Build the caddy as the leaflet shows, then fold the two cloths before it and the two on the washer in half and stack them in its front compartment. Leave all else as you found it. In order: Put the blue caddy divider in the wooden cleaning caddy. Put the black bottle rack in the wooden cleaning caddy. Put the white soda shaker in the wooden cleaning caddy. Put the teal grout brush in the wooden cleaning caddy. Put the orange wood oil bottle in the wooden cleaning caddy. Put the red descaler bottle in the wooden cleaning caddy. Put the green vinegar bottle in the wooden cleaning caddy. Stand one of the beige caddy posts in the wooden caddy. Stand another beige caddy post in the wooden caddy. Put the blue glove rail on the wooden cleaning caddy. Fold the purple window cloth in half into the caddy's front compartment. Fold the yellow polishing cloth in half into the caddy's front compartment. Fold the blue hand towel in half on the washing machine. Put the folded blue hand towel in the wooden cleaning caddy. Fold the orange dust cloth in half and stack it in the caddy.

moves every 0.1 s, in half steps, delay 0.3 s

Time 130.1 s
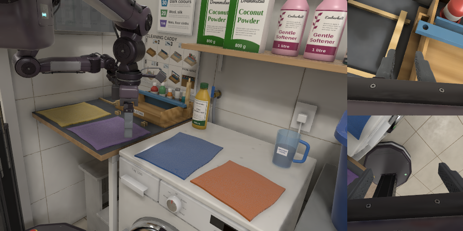C520 R474567415500600500520500402110e453473349 L437589598536574557588493453033e348546508

L505552524504508501500
L515538522500502500500
L514526518
L508516513
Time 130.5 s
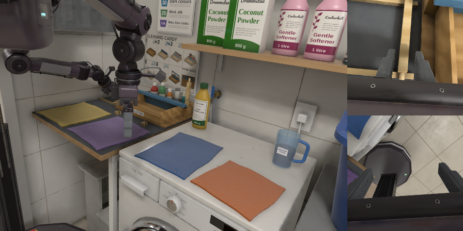C520 R473567415500600500520500402110e453473349 L429603600544571555578500438033e342543508

L503506506
hold
hold
hold
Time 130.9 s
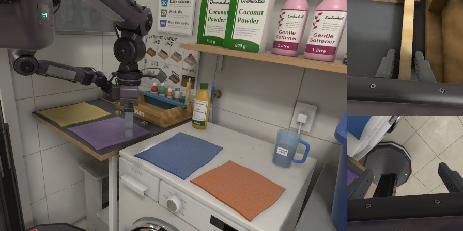C520 R474567415500600500520500402110e453473349 L432610604545571555578500437033e346545513

hold
hold
L500500498
hold
L500500500
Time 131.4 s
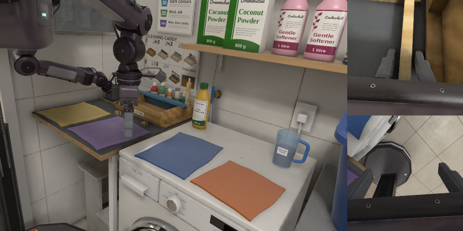C520 R474567415500600500520500402110e453473349 L432610604544571555578500437033e346545513

hold
hold
hold
L498498498500500500467
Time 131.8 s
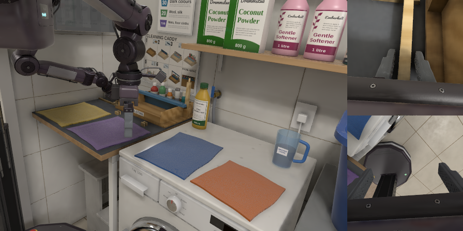C520 R474567415500600500520500402110e453473349 L433610604544571555578500437033e347545513

hold
hold
hold
hold
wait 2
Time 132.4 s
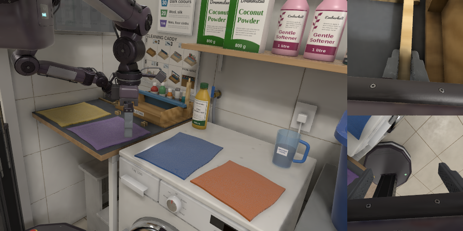C520 R474567415500600500520500402110e453473349 L433610604544571555578500437018e347545513

hold
L498488500
L498474500
L498460500
L500450500500498498500
L504444503495490491500
